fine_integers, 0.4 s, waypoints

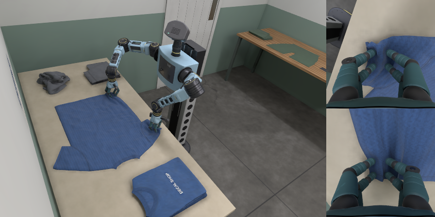R 436 -243 16, 0 0 -100, 100 2 0, 20, tips 19 -19 131, 19 18 131, -19 18 131, -19 -18 131. L 325 239 16, 0 0 -100, 84 54 0, 21, tips 19 19 131, 19 -18 131, -19 -18 131, -19 18 131. Base. Camera 1003 1153 1148, -48 -60 -64, -84 54 12
43643,-24294,1603,21964,22412,13,2034,1869,-1851,13112,1857,1803,13064,-1857,1763,13075,-1857,-1792,13060,32516,23865,1634,15040,27567,7,2067,1859,1877,13105,1857,-1810,13115,-1857,-1781,13111,-1857,1775,13104,0,0,0

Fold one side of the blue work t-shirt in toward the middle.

44109,-24301,1323,21958,22420,-17,0,1869,958,11672,1857,-2232,10569,-1857,-2227,10581,-1857,2182,10566,32984,24138,1438,15039,27574,-3,0,1859,-815,11668,1857,2171,10583,-1857,2227,10653,-1857,-2189,10652,1,-12,-1
